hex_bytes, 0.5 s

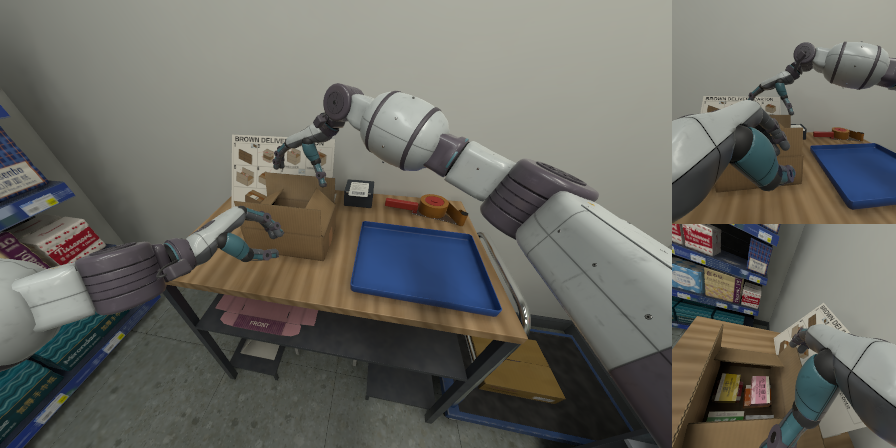R -116 315 649, -14 99 -10, -83 -6 56, 119, tips 21 -33 141, 30 149 140, 5 149 141. L -146 350 381, 65 69 32, -2 44 -90, 28, tips 21 -34 153, 30 -82 155, 6 -82 154. Base. Camera 536, 0 61 79, 100 0 0

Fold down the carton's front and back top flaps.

8B587BA1E8F06873D3000800800800800800800800800800800800800800800800C37800800800800800800800800800800800800
